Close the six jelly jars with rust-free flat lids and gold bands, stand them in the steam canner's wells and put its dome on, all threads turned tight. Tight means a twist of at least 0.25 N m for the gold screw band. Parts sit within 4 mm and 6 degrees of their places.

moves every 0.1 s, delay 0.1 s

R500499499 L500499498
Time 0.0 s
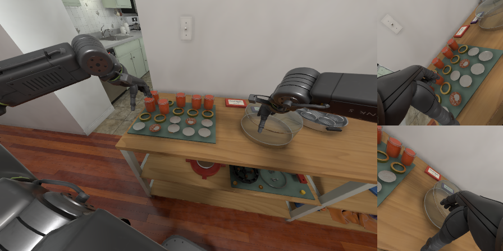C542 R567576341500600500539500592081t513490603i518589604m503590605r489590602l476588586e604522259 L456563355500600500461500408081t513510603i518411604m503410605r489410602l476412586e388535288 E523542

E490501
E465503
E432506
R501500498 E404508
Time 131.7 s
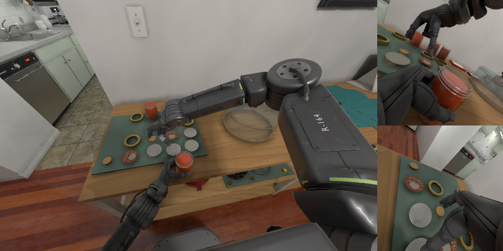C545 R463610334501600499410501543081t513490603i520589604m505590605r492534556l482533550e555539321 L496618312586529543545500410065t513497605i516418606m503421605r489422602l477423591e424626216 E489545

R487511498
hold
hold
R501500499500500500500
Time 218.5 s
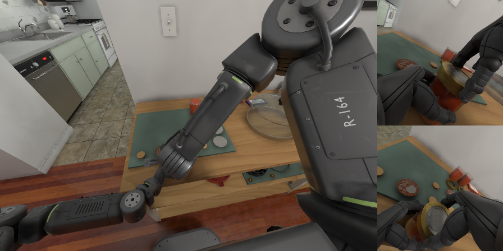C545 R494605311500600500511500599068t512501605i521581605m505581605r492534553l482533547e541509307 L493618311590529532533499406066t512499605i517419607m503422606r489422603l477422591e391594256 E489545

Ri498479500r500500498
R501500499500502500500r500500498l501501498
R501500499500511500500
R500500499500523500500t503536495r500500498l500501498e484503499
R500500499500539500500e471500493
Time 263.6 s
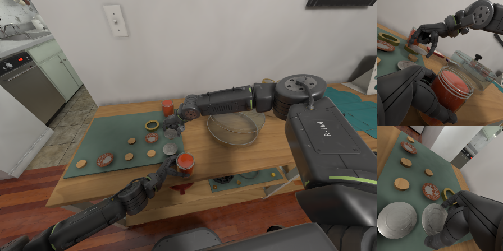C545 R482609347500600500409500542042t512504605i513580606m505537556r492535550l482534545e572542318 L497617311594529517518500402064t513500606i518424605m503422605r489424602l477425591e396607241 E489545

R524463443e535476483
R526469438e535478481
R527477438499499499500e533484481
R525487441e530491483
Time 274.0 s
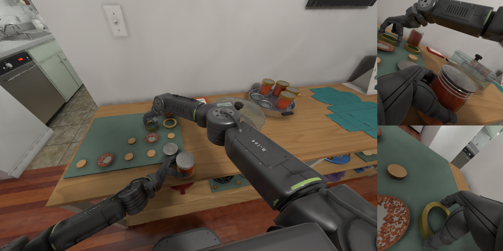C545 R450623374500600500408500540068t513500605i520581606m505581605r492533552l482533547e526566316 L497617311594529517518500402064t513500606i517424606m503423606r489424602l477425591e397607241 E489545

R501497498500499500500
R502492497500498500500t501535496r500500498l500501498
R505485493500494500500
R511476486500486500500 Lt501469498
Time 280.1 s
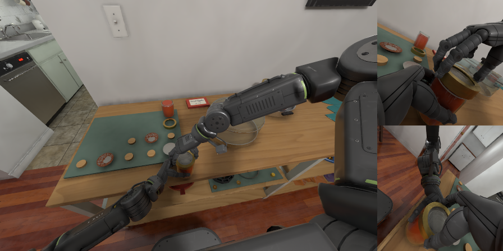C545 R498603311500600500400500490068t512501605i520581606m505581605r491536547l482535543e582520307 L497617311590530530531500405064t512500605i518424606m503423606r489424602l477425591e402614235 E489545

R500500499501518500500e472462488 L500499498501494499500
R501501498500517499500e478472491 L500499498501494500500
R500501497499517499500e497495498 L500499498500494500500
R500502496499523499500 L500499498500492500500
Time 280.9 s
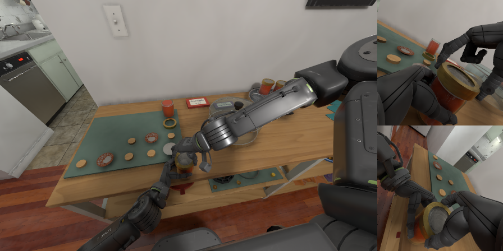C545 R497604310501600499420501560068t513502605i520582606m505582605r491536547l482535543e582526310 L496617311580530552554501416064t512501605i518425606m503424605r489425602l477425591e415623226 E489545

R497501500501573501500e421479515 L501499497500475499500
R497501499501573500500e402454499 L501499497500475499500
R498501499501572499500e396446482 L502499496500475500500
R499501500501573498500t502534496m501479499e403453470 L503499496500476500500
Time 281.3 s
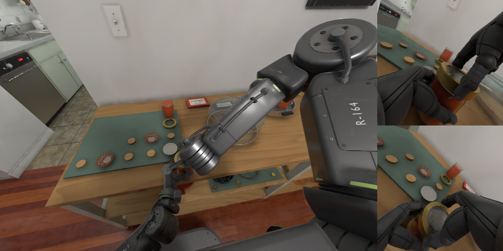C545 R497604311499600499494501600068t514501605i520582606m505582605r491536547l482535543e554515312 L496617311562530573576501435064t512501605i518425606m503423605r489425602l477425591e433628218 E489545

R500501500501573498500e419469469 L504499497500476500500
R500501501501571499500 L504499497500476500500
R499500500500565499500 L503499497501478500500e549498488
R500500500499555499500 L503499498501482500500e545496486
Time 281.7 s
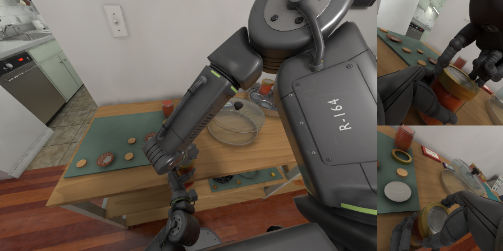C545 R497604312499600501576500565068t514500605i519581606m505581605r491536547l482535543e532508305 L496617311537529588592501461064t513501605i518425606m503423605r489425602l477425591e450630214 E489545

R500501499499544499500e481503496 L503499498500486500500
R500501498499533499500t501535496m501481498e477492485 L502499498500489500500
R499500498500524500500e478487481 L501499498500492499500e513499503
R499500498500517500500e484490485 L501499498500495499500
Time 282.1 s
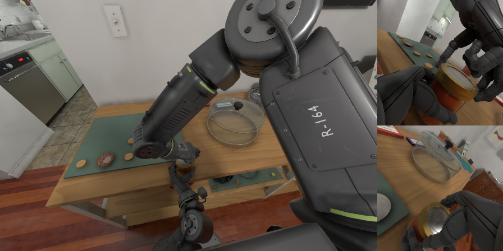C545 R497605312500600501594499535068t512500605i520581606m505581605r491536547l482535543e525507301 L496617311526529592596501472064t513501605i518425606m503423605r489425602l477425591e460628212 E489545

L501499498500497500500
hold
Rt508534497
hold
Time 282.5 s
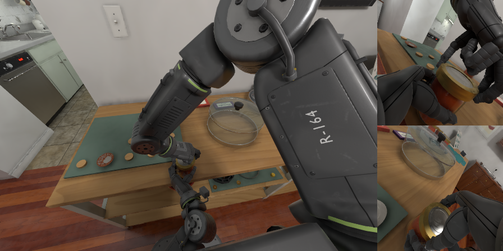C545 R497605311501600501596499528068t509501604i520581606m507582605r491536547l482535543e523506299 L497617311525529592596501474064t512500605i518425606m503423605r489424602l477425591e460628212 E489545

R500500499t510535497
Lt503471499i499517499m501508499
Rt511535497 Lt501487501i500508500m500503500r500502500
Lt500501500i500499500m500499500r500499500
Lr500499500l500499500
Rt511535496i496483501m498480498 Lt500502500i500499500m500499500r500498500l501500500
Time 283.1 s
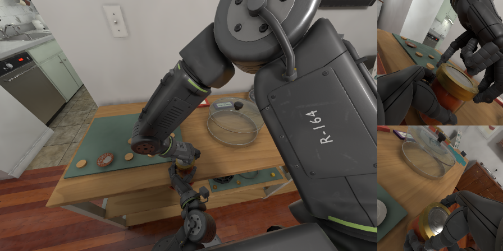C545 R497605311500600500596500528068t513500605i519581606m506581605r491536547l482535543e523506299 L497617311525529592597501474068t512502605i518422606m503421606r489422602l477425591e460629213 E489545

Lt500502500i500499500m500498500r500498500l500497499
Lt500503499i500497500m500496500r500497500l500496499
Lt501505499i500491499m500488500r500487500l499489495
Rt501536496m501482499 Lt501505498i500490498m500490499r501487499l499489495
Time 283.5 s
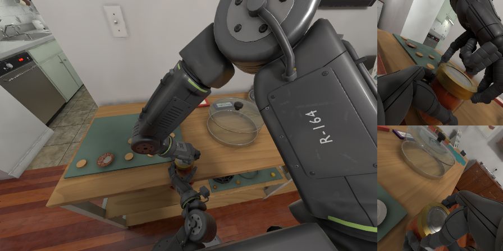C545 R496605311500600500596500527068t519500605i517581606m504580605r491536547l482535543e523506299 L497617311524529592597501474076t512505605i518417605m503416606r489417603l477420590e460628213 E489545

L500500500t501505499m501494500r501492499
Rt497535496i500483501 Li500498499
Lr500501500
Rt496535496i501483501 Lt500501500
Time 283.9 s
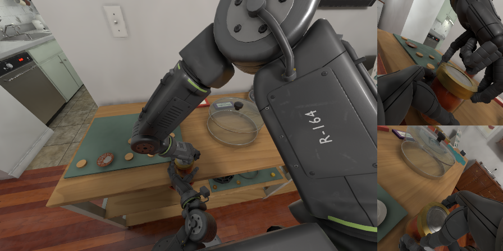C545 R496605312500600500596500527068t518500605i517581606m504580605r491536547l482535543e523506299 L497617311524529593597501475081t513510603i518411604m504410606r489409602l476412586e461628213 E489545

hold
Rt495535496m502482498
R501497499
R501494499
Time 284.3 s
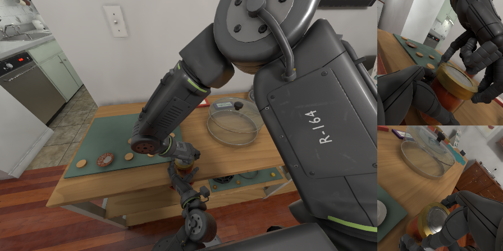C545 R497604311500600500596499527068t514500605i519581606m505580605r491536547l482535543e523506299 L497617311524529593597501475081t513511603i518411604m504410606r489409602l476412586e461628213 E489545

R501486499e512496502
R500476499e518494503
R503467502500499501500e522486497
R506458507500496500500e521476486
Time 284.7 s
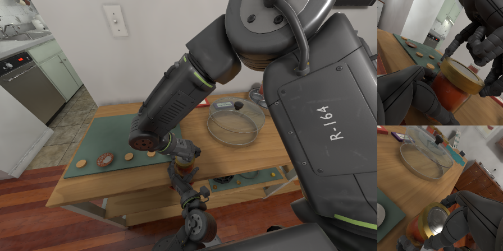C545 R497596312500600500596500528068t511500605i519581606m506581606r491536547l482535543e528504299 L497617311524529593597501475081t513511603i518411604m504410606r489409602l476412586e461628212 E489545

R514454516500492500500e523469478 L496498501
R521453525500488500500e525466471 L491495505
R529457536500483500500e533471475 L479491512500501500500
R536460544500479500500t503535496e543480483 L467487520500503499500e485504507
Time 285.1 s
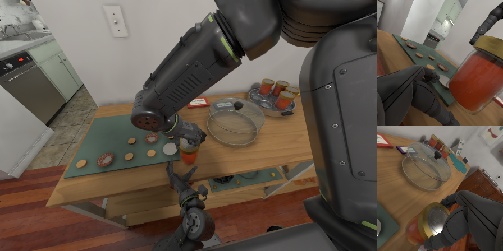C545 R504581322500600500591501542068t511500605i519581606m506581606r491536547l482535543e537493291 L492615314525530592597501474081t513511603i518411604m504410606r489410602l476412586e459629214 E489545

R541464550500475500500e553489492 L452485528500504500500e475505512
R543467553501473500500 L442484533501504500500e465504519
R544470555501471500500 L435483537501505500500e455503525
R544472555502469499500 L431484538501506500500e448499528
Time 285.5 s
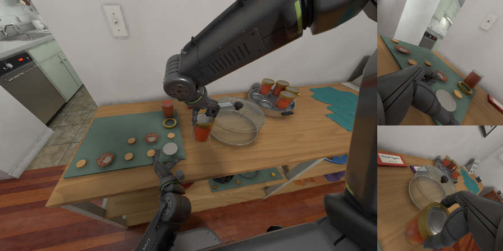C545 R517572338499600499575501566068t512500605i519581606m506581606r491536547l482535543e557490289 L475611323529529591595500469081t513511603i518411604m504410606r489410602l476412586e448630219 E489545

R545474556502468499500e567519505 L429486539500506500500e448496527
R545476556502467499500e572533511 L429488539500506500500
R546478557501467500500e571544514 L429489540500506500500
R548479557501468500500e563550513 L429490540500505500500
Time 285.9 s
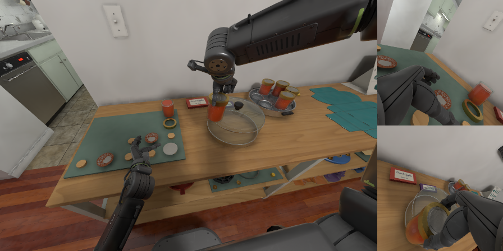C545 R532563358500600499544501590068t512500605i519581606m506581606r491536547l482535543e581499292 L452607337537529588592500461081t513511603i518411604m504410606r489410602l476412586e429628228 E489545

R548481558502468500500e552552512 L428492541500505500500
R548483558502468500500e539551514 L429494541500505500500
R549487558502469500500 L434496539500504500500
R549490559501471500500 L441499536500503500500
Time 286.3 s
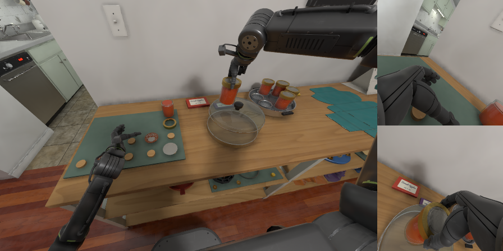C545 R548558378500600499507501600068t512500605i519581606m506581606r491536547l482535543e595516296 L428605352543529586589500455081t513511603i518411604m504410606r489410602l476412586e410619236 E489545

R548497558502472500500t503535496i499483501m499481498 L454501528500502500500
R546504556502474500500 L467502520
R541513550502477500500 L481502511
R534520542502481500500 L491501505500500500500
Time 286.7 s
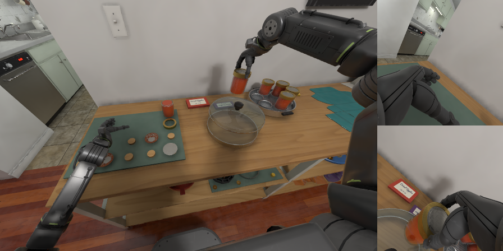C545 R564559397500600498476502597068t513500605i519581606m505581606r491536547l482535543e592526305 L416605360545529585588500453081t513511603i518411604m504410606r489410602l476412586e403614240 E489545

R523522529502486500500
R514520517502490500500
R506513508
R502506502
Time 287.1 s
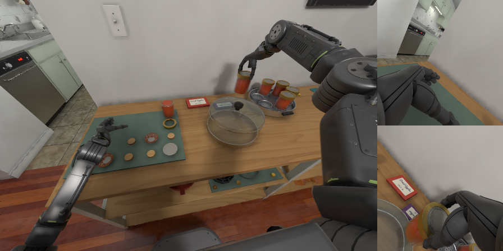C545 R571566406500600500462500592068t514500605i519581606m505581606r491536547l482535543e585534311 L415606360545529585588500453081t513511603i518411604m504410606r489410602l476412586e403613240 E489545

hold
hold
hold
R499498498
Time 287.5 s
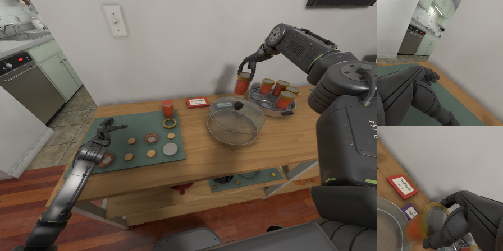C545 R571567406500600500462500592068t514500605i519581606m505581606r491536547l482535543e584534312 L415606360545529585588500453081t513511603i518411604m504410606r489410602l476412586e403613240 E489545

hold
B501495500
B504485500
B508472500
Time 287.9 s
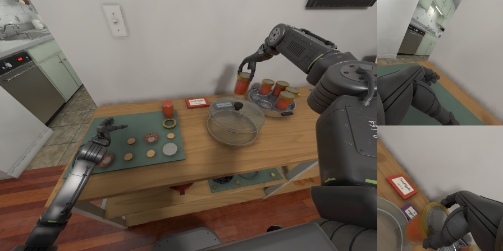C545 R571567406500600500462500592068t514500605i519581606m505581606r491536547l482535543e586535313 L416606361545529585588500453081t513511603i518411604m504410606r489410602l476412586e405613241 E489545

Rt500535496i500483501 B512459500
B514450500
B516445500
L500499498 B516443500
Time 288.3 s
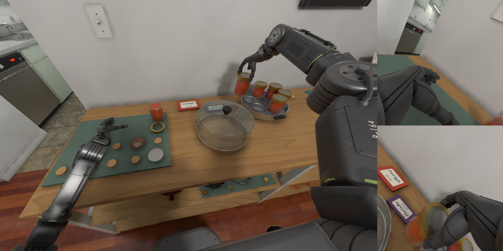C545 R571568406500600500462500592068t513500605i520581606m505581606r491536547l482535543e584535312 L415606360545529585588500453081t513511603i518411604m504410606r489410602l476412586e403613240 E489545

B516444500
B514449500
B512457500
B509468500
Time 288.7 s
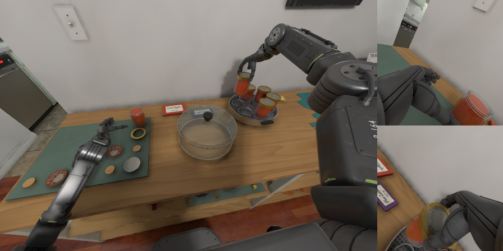C545 R570568406500600500462500592068t513500605i521581606m505581606r491536547l482535543e581534310 L414606360545529585588501453081t513511603i518411604m504410606r489410602l476412586e400613239 E489545

B505481500
hold
hold
hold
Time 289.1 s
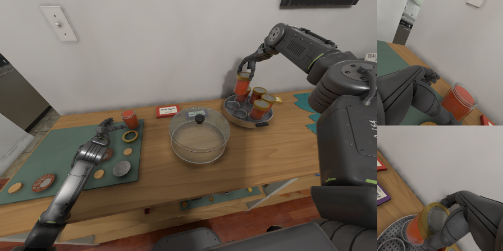C545 R570567406500600500462500592068t513500605i521581606m505581606r491536547l482535543e584534312 L414606360545529585588500453081t513511603i518411604m504410606r489410602l476412586e403613240 E489545

hold
hold
hold
hold
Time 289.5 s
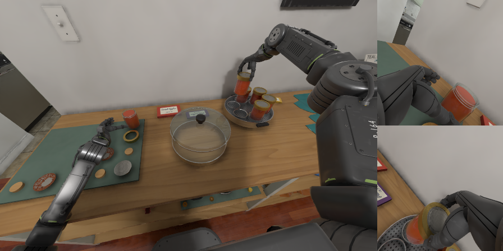C545 R571568406500600500462500592068t513500605i521581606m505581606r491536547l482535543e584535312 L415606360545529585588500453081t513511603i518411604m504410606r489410602l476412586e403613240 E489545

hold
hold
hold
R499501499500502500500t503535496
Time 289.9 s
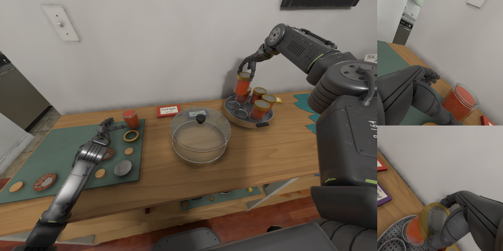C545 R571567406500600500462500593068t513500605i521581606m505581606r491536547l482535543e584534312 L415606360545529585588500453081t513511603i518411604m504410606r489410602l476412586e403613240 E489545

R499506500500504500500
R499514503500508500500
R499522506501513500500
R499530509501519500500
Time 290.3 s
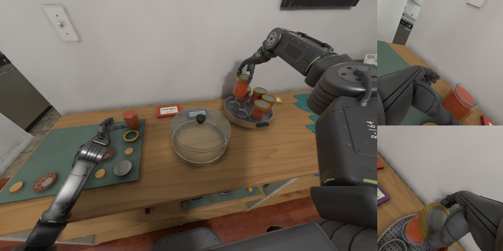C545 R571572408500600500470500595068t514500605i521581606m505581606r491536547l482535543e584536312 L415606360545529585588500453081t513511603i518411604m504410606r489410602l476412586e403613240 E489545

R499536510500522500500
R499536510500521500500
R499531509501519500500
R499523506501514500500
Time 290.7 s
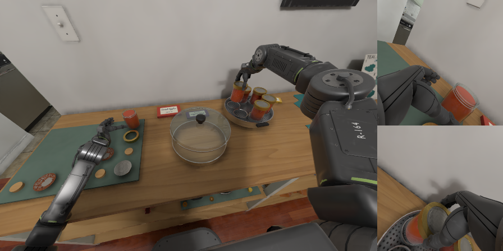C545 R571585412500600500494500600068t514500605i521581606m505581606r491536547l482535543e582540314 L415606360545529585588500453081t513511603i518411604m504410606r489410602l476412586e403613240 E489545

R499515503501509500500
R499506501500505500500
R500501499
hold
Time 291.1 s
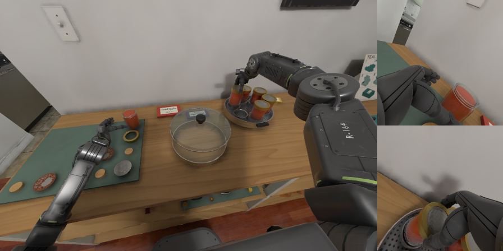C545 R571590414499600500503500600068t514500605i521581606m505581606r491536547l482535543e580542315 L415606360545529585588500453081t513511603i518411604m504410606r489410602l476412586e403613240 E489545

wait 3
Rt500535496i498483501
R498496497
R498496496
hold
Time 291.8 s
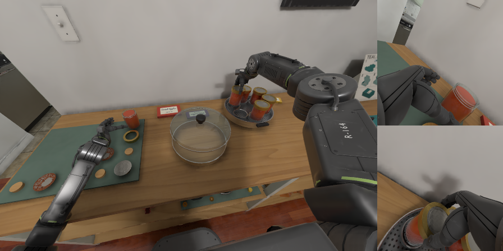C545 R570589413500600500503500600068t513500605i520581606m505581606r491536547l482535543e580542315 L415606360545529585588500453081t513511603i518411604m504410606r489410602l476412586e403613240 E489545

hold
hold
hold
R500497499501500499500 L502501503
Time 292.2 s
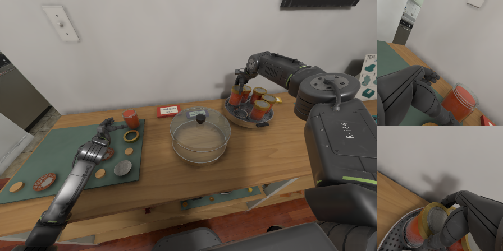C545 R570589413500600500503500600068t513500605i520581606m505581606r491536547l482535543e580542315 L415606360545529585588500453081t513511603i518411604m504410606r489410602l476412586e403613240 E489545

R500498500 L504504508
R500501500502500499500 L509509517
R500505499501500499500 L512514524
R500509498e497503502 L515517529
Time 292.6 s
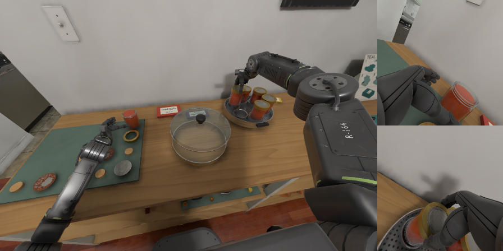C545 R570590414501600501503499600068t513500605i520581606m505581606r491536547l482535543e580542315 L417608364545529585588500453081t513511603i518411604m504410606r489410602l476412586e407615245 E489545

R500512498e496505502 L516517529
R499511498e496505502 L513514524
R499510498 L509509517
R499507497 L505504508
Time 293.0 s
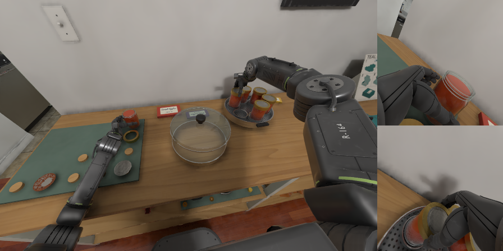C545 R570595414501600501503499600068t513500605i520581606m505581606r491536547l482535543e580544315 L422614374545529584588500453081t513511603i518411604m504410606r489410602l476412586e414616253 E489545

R499505497
hold
L499499499
hold
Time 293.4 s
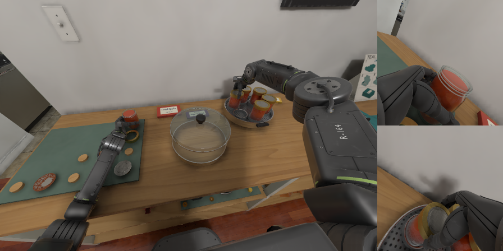C545 R570597414501600501503499600068t513500605i520581606m505581606r491536547l482535543e580544316 L423614376545529585588500453081t513511603i518411604m504410606r489410602l476412586e415616254 E489545

hold
hold
R500500498t501527499i499487501m500485499 Lt500496501i500507501m500503499r500504500l500502501
Rt500509501i499496501m500495500 Lt500493501i500510501m500505499r500506500l500504502
Rt500499500i500501500m500501500 Li500510501r500506500
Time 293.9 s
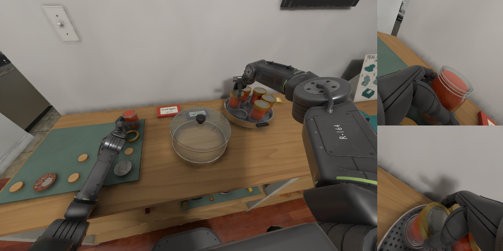C545 R571597414501600501503499600069t513499605i520581606m505581606r491536547l482535543e580545316 L423614376545529585588500453080t513508604i518417605m504413605r489413602l476414587e415616254 E489545

Rt500499500i500501500 Li500508501m500505500r500506500
Rt500499500i500502500m500502500 Lt500502500i500503501m500506501r500506500
Rt500499500i500502500m500502500 Lm500506500r500506500
Rt500494499i500505499m500506500r500499501l500500501 Lm500505500r500506500l501504502
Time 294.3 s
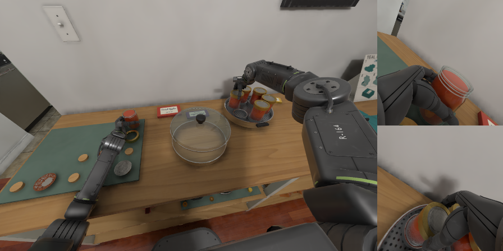C545 R571597414501600501503499600074t513497604i520584606m505584606r491536547l482535543e580545316 L423615376545529585588500453074t513507604i518420605m504420605r489420602l476416587e415616254 E489545

Rt500492499m500506500r500498503l501498502 Li500501500m500505500r500506500l501508504
Ri500504499r500499505l500498504 Lt500494501i499504500m500502500r500502500l501508504
Rr500499503l500499503 Lt500479503i499511501m500505500r500504501
Rr500500502l500500502 Lt501466502i499517500m500508500r500505500
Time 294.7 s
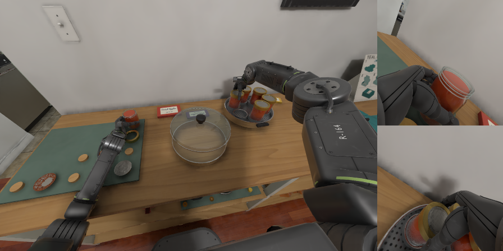C545 R571597414501600501503499600081t513489603i520589604m505589606r492534551l482533546e580545316 L423614376545529585588500453067t513502605i517423605m504422605r489423602l477424591e415616254 E489545

Rr500500502l500500501 Lt501466500i500518500m500509500r500506500
Rl501500501 Lt501466499i500521499m500511499l500502500
Rl500500501 Ll500503500
Rr500500502l500500501 Lt501468498
Rl500500501
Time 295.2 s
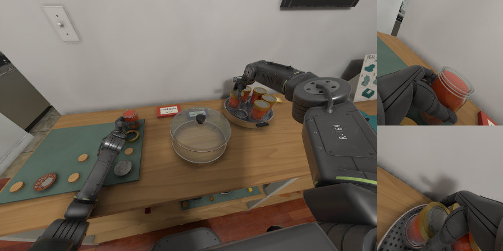C545 R571597414501600501503499600081t513489603i520589604m505589606r492534553l482533548e580545316 L423614376545529585588501453064t513500606i518423606m504423605r489424602l477427592e415616254 E489545

Rr500500502l501500501
Rl501500501
Rl500500501
R499495498l500500501 L500497499
R499491498l500500501 L500494499
R499486498 L499491499
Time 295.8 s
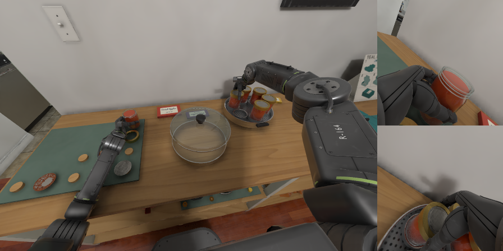C545 R571597414501600501503499600081t513489603i520589604m505589606r492534555l482533549e580544316 L423614376545529585588500453064t512499606i518423606m504423605r489424602l477427591e415616254 E489545

R500482498 L499489499
R500482497 L500488499
R500484497 L500488498
hold
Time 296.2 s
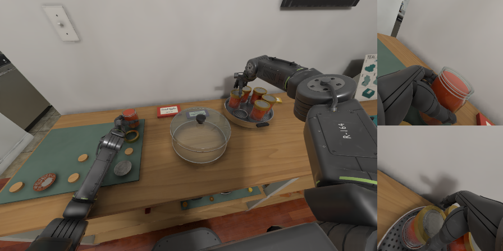C545 R571591414501600501503499600081t513489603i520589604m505589606r492534555l482533550e581542315 L423611376545529585588500453064t512500606i517423606m503423605r489424602l477427591e414615255 E489545

R500495498 Lt503468499
L500497499
hold
hold
